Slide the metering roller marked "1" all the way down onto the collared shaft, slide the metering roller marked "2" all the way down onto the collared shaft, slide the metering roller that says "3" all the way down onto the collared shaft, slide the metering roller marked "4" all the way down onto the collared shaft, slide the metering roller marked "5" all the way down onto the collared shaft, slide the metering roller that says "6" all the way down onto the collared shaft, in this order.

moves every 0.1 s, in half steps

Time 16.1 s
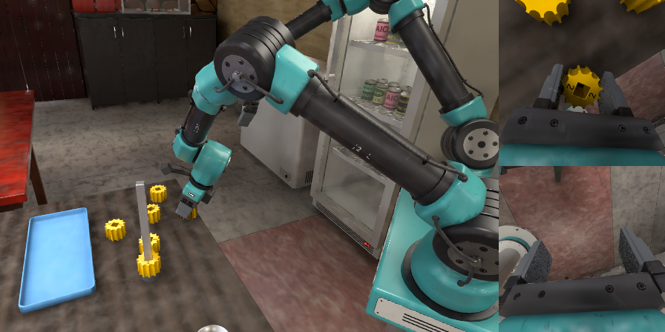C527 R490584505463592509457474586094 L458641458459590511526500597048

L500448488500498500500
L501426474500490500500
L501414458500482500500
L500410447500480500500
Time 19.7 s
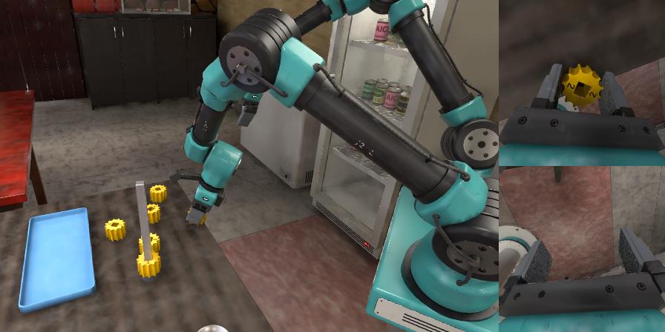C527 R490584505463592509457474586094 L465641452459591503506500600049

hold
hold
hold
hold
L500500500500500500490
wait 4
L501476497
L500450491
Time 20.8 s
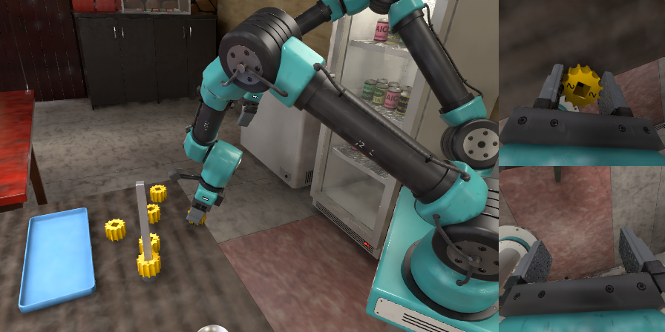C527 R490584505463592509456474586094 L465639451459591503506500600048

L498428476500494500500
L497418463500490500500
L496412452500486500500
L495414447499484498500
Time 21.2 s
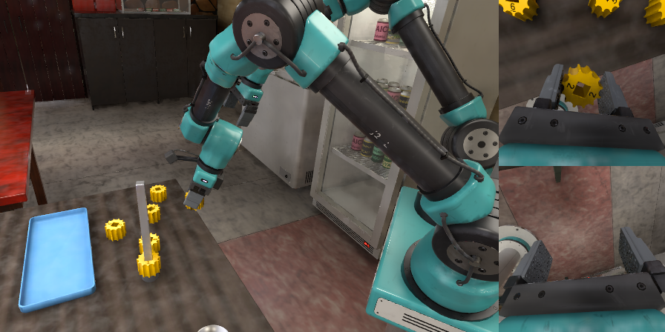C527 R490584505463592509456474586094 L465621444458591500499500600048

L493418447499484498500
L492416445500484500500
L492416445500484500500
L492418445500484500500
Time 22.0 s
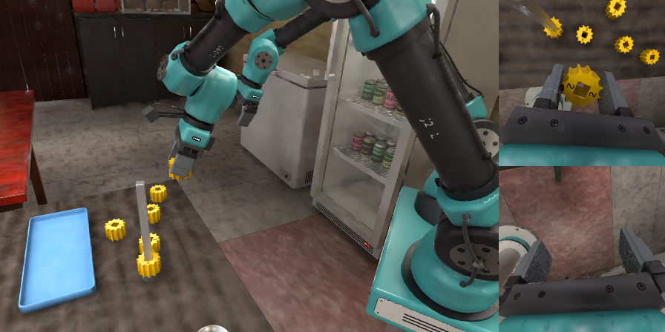C527 R490584505463592509456474586094 L461584418460591489473499596048

L478436429497474499500
L476452426498474501500
L481474437500480500500
L484490456500486500500
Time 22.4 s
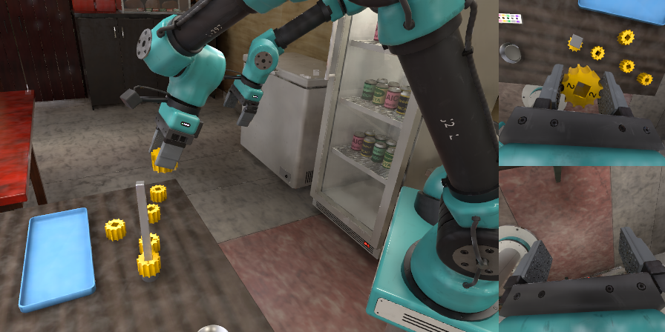C527 R490583505463592509456474586094 L456574403463591482456500590048

L492498477
L498500492
hold
hold
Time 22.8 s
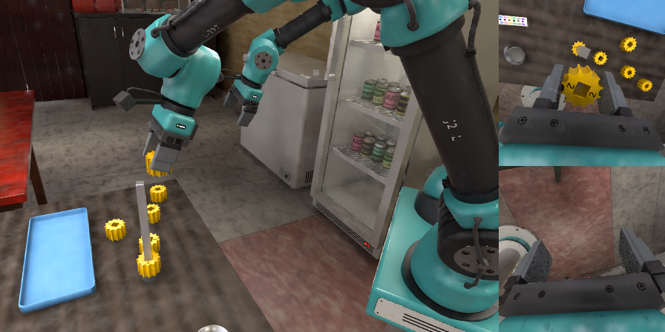C527 R490584505463592509457474586094 L455573400464591481453500588048

L482502492
L465504483
L464508481
L471510485
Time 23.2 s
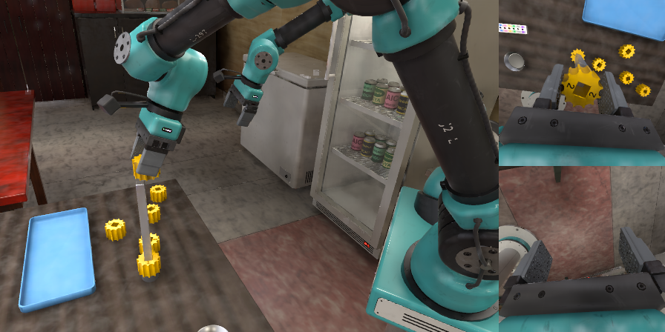C527 R490584505463592509456474586094 L449575397464591481453500588048

L478510489
L487510493
L495512498
L497514499
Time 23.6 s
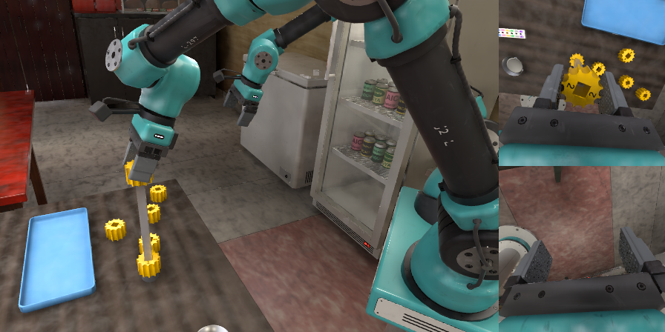C527 R490584505463592509457474586094 L446577396464591481453500589048

L500514500
L502514499
L500516500
L500516500
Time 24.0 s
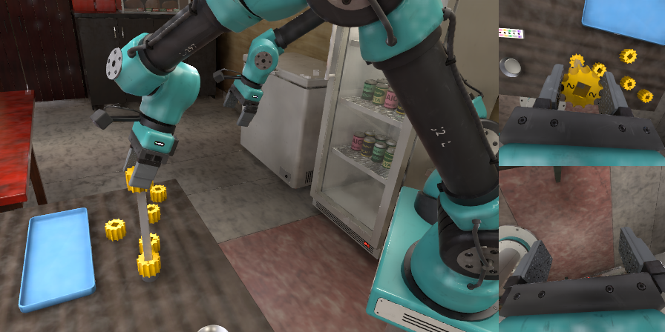C527 R490584505463592509456474586094 L446581396464591481453500589048

hold
hold
L501500502
hold
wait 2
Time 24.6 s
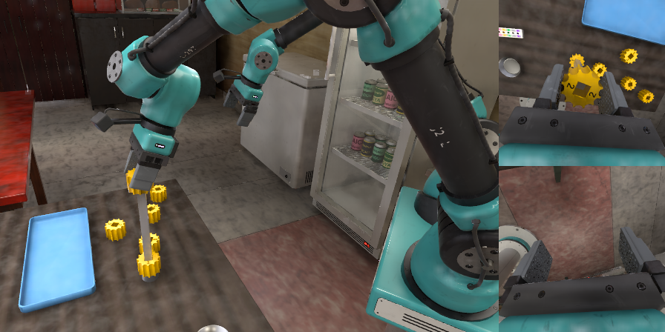C527 R490584505463592509456474586094 L446582396464591481453500589048

L500516500500500500509
L500530500499500503500
L499530498495500507500
L499524498492500514500
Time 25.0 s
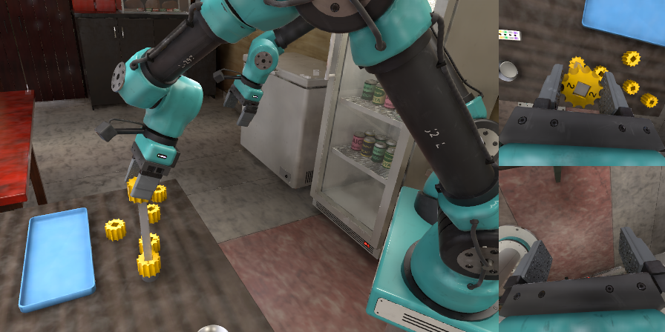C527 R490584505463592509457474586094 L446587396460589479453500589049

L499520498488500523500
L499520498485498529500
L499520498483498530500
L497518499481500531500
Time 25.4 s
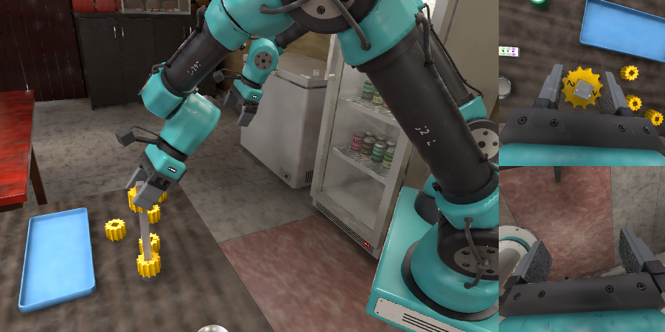C527 R490584505463592509457474586094 L446592395442576469453500588049

L497516499482500533500
L499518498482500533500
L499518498481500531500
L500518500483500530500
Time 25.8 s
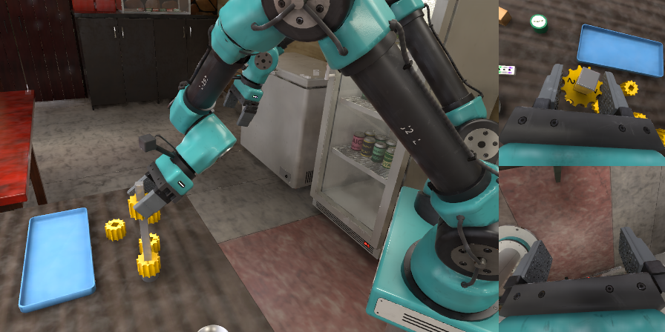C527 R490584505463592509457474586094 L445595395428558462453500588049

L500518500485500529500
L499520498486500524500
L500532500491500517500
L501550502
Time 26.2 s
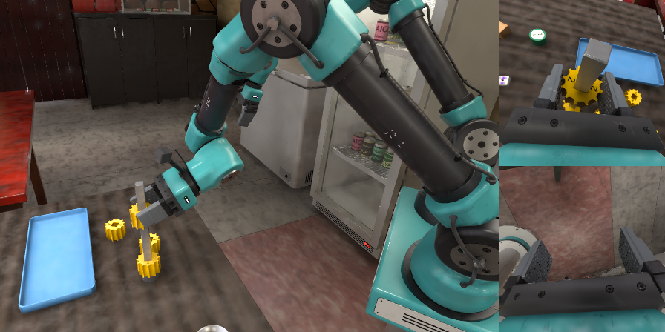C527 R490584505463592509457474586094 L445602395419540457454500589049

L500574500
L499590498
L500584500
L500568500
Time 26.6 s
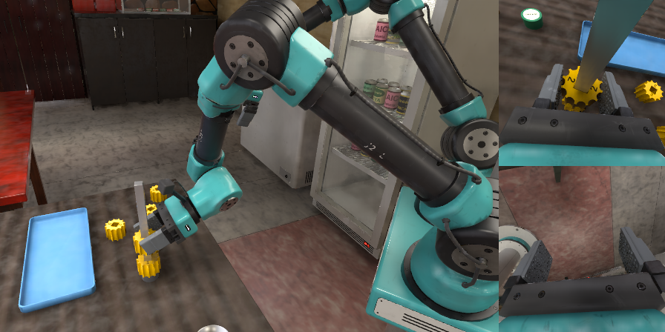C527 R490584505463592509457474586094 L445620395419539457453500588049

L502548499
L500532500
L500518500
L499508498498500501517
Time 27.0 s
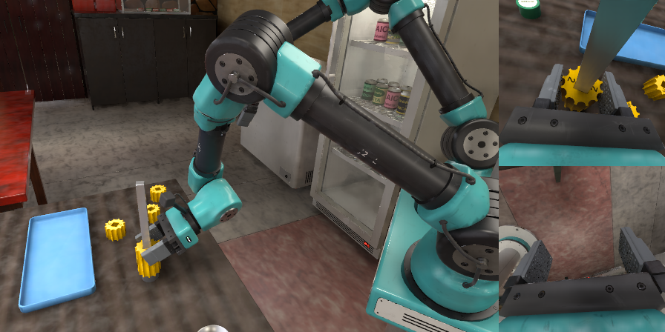C527 R490584505463592509457474586094 L445625395419539457453500588049

hold
hold
hold
hold
hold
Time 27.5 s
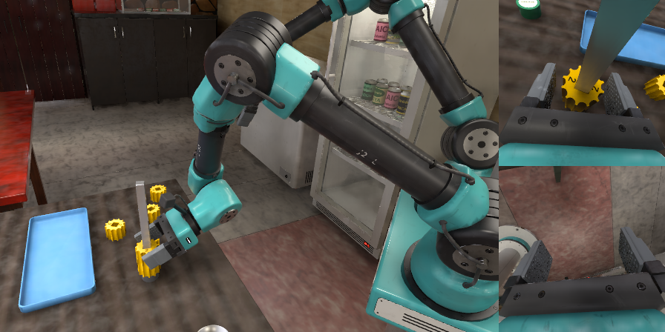C527 R490584505463592509456474586094 L445626395419539457453500588066

L519492510500500500506
L537482520
L545478527499502494500
L545476534496504489500
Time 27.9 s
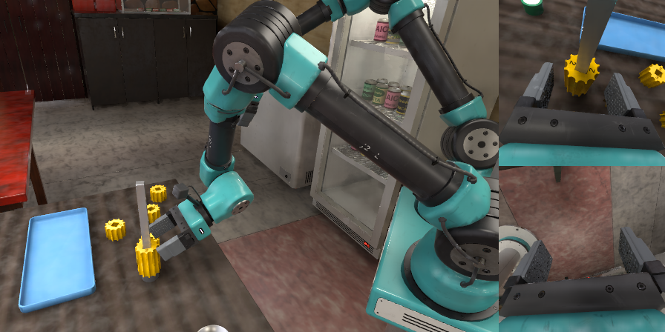C527 R490584505463592509457474586094 L453622400419541458454502589072

L537472548494506481500
L526470561492506474500
L499466567497504470500
L476466571502502467500
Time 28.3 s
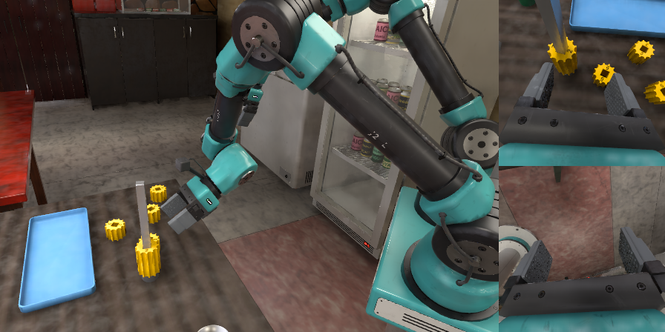C527 R490584505463592509457474586094 L457616412426552458459513590072

L454472561506502467500
L441482550512502468500
L430492539517504470500
L426502532518506471500
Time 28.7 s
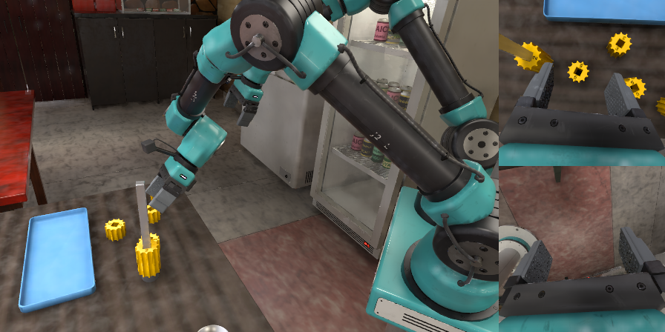C527 R490583505463592509457474586094 L443612424442574466465515592072

L421512526520510475500
L418520526522514478500
L417532524522516483500
L425540522522516485500
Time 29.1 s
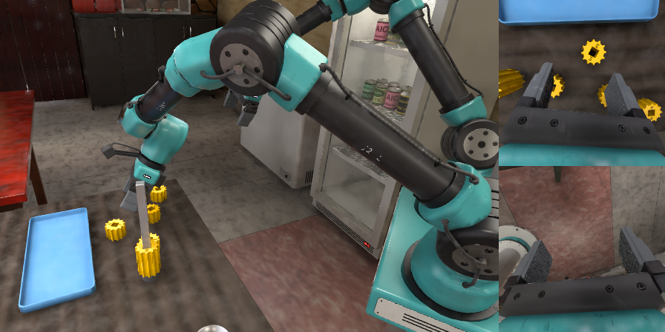C527 R490584505463592509457474586094 L426617430452586483476506597072

L442540515517512490500
L462532506511508496500
L482518501
L493506499502502499500
